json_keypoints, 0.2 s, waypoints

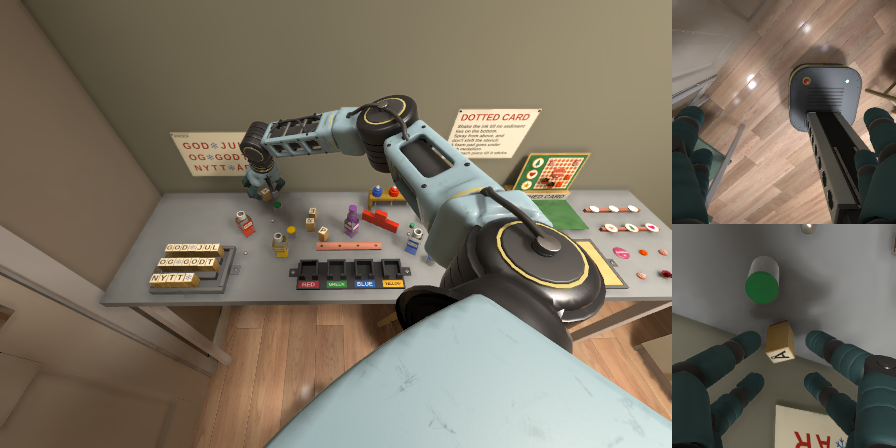R 663 -318 66, 37 -10 -92, 26 97 0, 31, tips 19 -24 131, 19 24 131, -19 24 131, -19 -24 131. L 282 257 297, 0 0 -100, 0 -100 0, 112, tips 19 66 131, 19 -66 131, -19 -66 131, -19 66 131. Base. Head -46 50. Camera 107 -56 592, 45 -46 -77, -71 -70 0
{"right": {"points": [618.4, -306.2, 177.2, 656.3, -342.5, 66.2, 669.6, -292.9, 66.5], "thumb": [18.7, -24.0, 131.3], "index": [18.6, 23.5, 131.3], "middle": [-18.6, 23.8, 131.1], "ring": [-18.6, -23.9, 131.3]}, "left": {"points": [281.8, 257.4, 417.3, 281.6, 191.5, 297.3, 281.6, 323.2, 297.2], "thumb": [18.6, 66.1, 131.1], "index": [18.6, -66.1, 131.0], "middle": [-18.6, -66.1, 131.0], "ring": [-18.6, 66.1, 131.0]}, "base": [0.0, 0.0, 0.000], "head": [-0.794, 0.873]}

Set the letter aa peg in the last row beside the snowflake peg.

{"right": {"points": [616.7, -312.5, 169.2, 658.8, -348.5, 59.7, 669.9, -298.3, 59.5], "thumb": [18.7, -23.6, 131.2], "index": [18.6, 23.6, 131.3], "middle": [-18.6, 23.9, 131.0], "ring": [-18.6, -24.0, 131.3]}, "left": {"points": [282.2, 258.3, 417.1, 281.9, 192.5, 297.1, 281.9, 324.2, 297.1]}, "base": [0.3, 0.0, 0.000]}
